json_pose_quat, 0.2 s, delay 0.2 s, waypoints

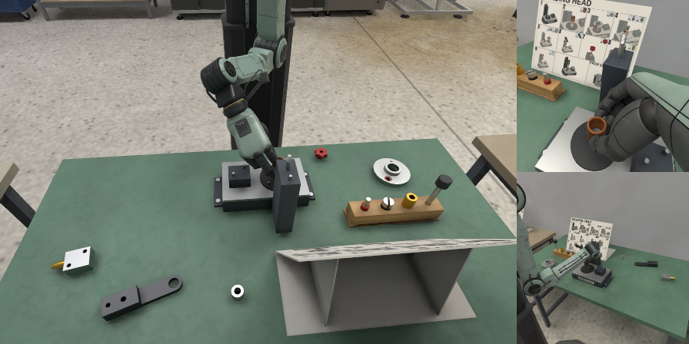R 455 -39 121, -2 48 -88, 100 0 -3, 25, tips 19 35 148, 31 81 150, 8 77 149, -13 52 67. Base. Camera 993 -177 677, -67 12 -73, 15 99 2
{"arm": {"position": [0.455, -0.039, 0.121], "rotation": [0.185, -0.688, -0.682, -0.167], "gripper": 0.025, "thumb": [0.019, 0.035, 0.148], "index": [0.031, 0.081, 0.150], "middle": [0.008, 0.077, 0.149], "ring": [-0.013, 0.052, 0.067]}, "base": [0.000, 0.000, 0.000]}

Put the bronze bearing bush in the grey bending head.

{"arm": {"position": [0.455, -0.040, 0.116], "rotation": [0.185, -0.687, -0.682, -0.168], "gripper": 0.010, "thumb": [0.022, 0.045, 0.146], "index": [0.030, 0.073, 0.148], "middle": [0.008, 0.075, 0.148]}}
